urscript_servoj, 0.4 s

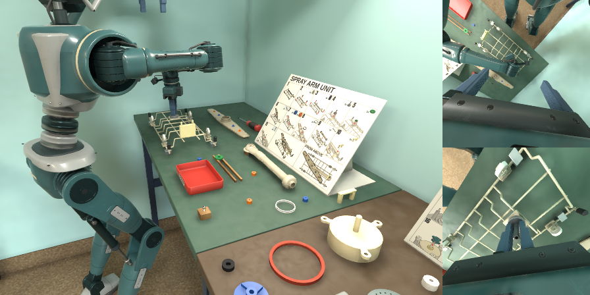R joints 90 20 -100 102 -93 80 -41, 412 -30 79, 1 0 -100, 84 55 1, 15. L joints 141 3 -92 66 -42 111 -109, 351 -27 493, 0 2 -100, -1 100 2, 110. Torso joints 389. Base. Camera -358 -994 466, 68 60 -42, 66 -75 0
servoj([1.5706, 0.3539, -1.7517, 1.7756, -1.6183, 1.3967, -0.7206]) # right
rq_move(220) # right
servoj([2.4649, 0.0564, -1.6139, 1.1481, -0.7307, 1.9295, -1.9041]) # left
rq_move(0) # left
set_torso([0.389])
set_base([0.000, 0.000, 0.0000])

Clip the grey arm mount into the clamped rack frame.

servoj([1.5752, 0.3595, -1.7467, 1.7835, -1.6176, 1.3961, -0.7180]) # right
rq_move(209) # right
servoj([2.4654, 0.0561, -1.6136, 1.1466, -0.7305, 1.9306, -1.9045]) # left
set_base([0.000, 0.000, 0.0001])
